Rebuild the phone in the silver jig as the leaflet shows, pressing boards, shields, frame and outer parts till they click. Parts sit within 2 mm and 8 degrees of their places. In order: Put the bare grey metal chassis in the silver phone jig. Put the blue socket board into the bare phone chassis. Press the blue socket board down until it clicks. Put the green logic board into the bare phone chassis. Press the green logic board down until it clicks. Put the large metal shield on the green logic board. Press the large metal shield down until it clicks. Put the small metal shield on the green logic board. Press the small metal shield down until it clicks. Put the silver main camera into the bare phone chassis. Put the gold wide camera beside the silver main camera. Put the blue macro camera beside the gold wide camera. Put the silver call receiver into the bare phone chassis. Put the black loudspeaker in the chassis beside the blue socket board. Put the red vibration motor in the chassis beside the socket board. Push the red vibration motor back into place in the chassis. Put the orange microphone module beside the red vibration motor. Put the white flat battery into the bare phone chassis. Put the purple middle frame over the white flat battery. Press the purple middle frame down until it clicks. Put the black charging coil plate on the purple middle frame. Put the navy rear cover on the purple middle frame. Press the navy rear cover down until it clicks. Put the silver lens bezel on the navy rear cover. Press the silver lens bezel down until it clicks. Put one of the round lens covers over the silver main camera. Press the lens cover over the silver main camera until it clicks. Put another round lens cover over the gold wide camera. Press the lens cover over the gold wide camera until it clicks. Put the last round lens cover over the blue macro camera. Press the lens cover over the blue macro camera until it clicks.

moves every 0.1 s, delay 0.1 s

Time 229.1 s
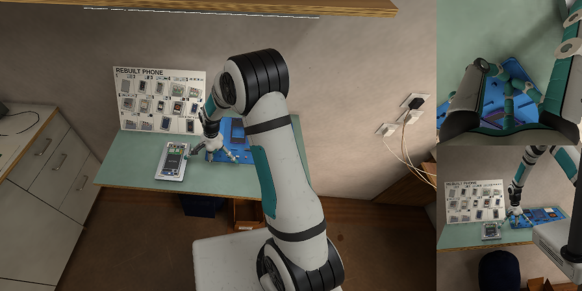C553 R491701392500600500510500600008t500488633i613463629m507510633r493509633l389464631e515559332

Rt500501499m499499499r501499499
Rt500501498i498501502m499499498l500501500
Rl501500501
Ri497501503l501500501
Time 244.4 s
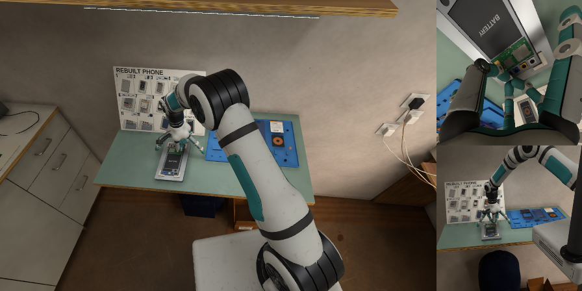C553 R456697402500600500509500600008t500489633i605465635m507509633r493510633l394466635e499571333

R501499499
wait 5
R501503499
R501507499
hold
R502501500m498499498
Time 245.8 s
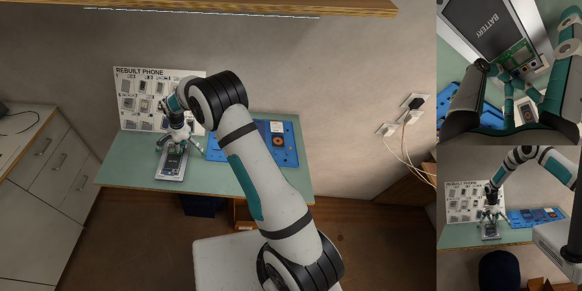C553 R456699402500600500509500600008t500489633i605465635m507509633r493510632l394466635e499572334

Rt500501500m499500500
Rt500499500m500499500r501500500
Rm500501500r500501500
Rm501501500r499501500
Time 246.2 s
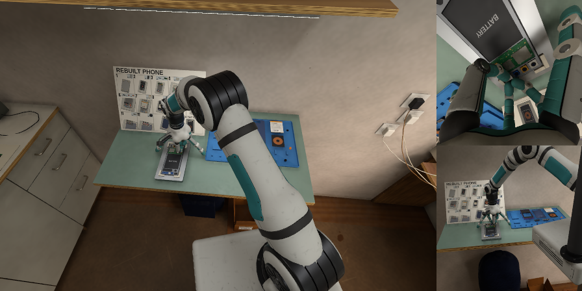C553 R456699402500600500509500600008t500488633i605465635m507509633r493510632l394466635e499572334

Rt500497500i502499498m502503500r498503500l498499498
Rt500493500i505499496m504505500r496506500l495498497
Ri506499495m503505500l495498496
Ri505499496l496499497
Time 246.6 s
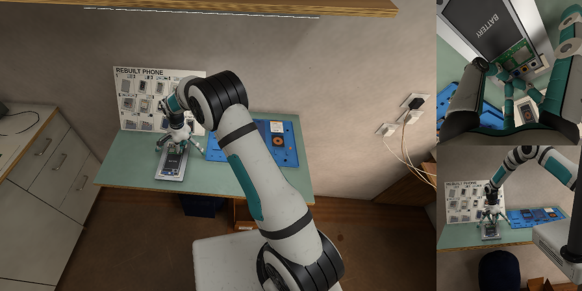C553 R456699402500600500509500600017t500483633i608465633m510513633r490513632l391464632e499572334

Rl497499498
hold
hold
Ri501500499r499501501
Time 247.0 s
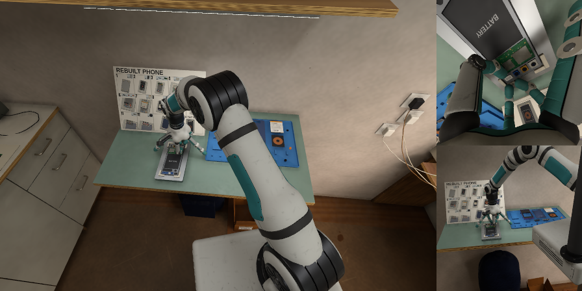C553 R456699402500600500509500600022t500481633i612464630m511515633r489516632l388463630e499572334

Rl499500498
hold
Rl497499497
Rl498499498
hold
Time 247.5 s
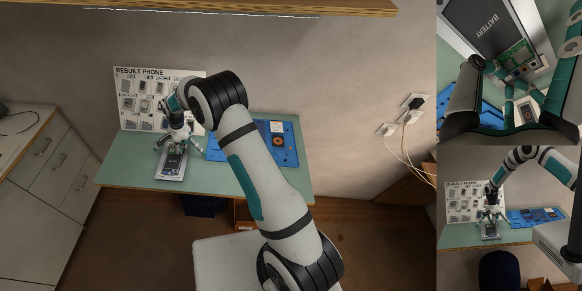C553 R456699402500600500509500600022t500481633i613464629m511515633r488516632l389464631e499572334

Rl497499497
Rr499501502
hold
Rr499502502
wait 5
R501496499
R502493500
R502494505501501500500r500501500
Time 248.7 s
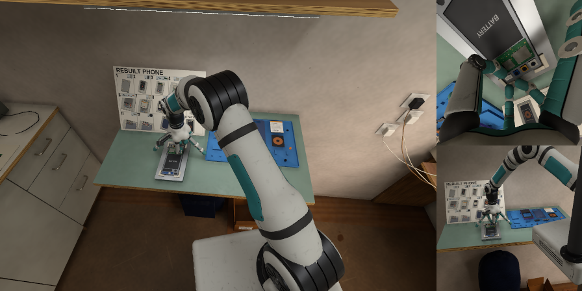C553 R456698402500600500509500600023t500481633i613464629m511515633r488517634l389464631e499572334

R502497509503501500500r501499499
R502501509503500500500
R502502507
R502503504501500500500
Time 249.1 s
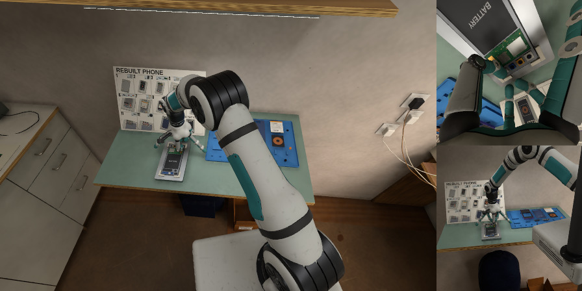C553 R456698405501600503510497599023t500481633i613464629m511515633r488516633l389464631e499573335

R502503501
hold
hold
hold
R501497499t500499501
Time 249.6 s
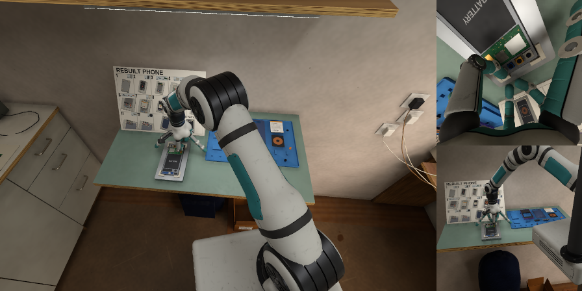C553 R457699406501600504510496599022t500481632i613464629m511515633r489516633l389464631e499574335

R501494499
R501492499
R503491499
R509490498
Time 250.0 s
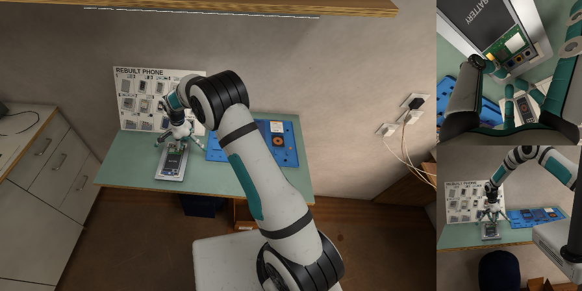C553 R457697406501600504510496599023t500481633i613464629m511515633r489516633l389464631e500572334

R519488498
R533488497501500500500
R546490495
R553493494501499500500
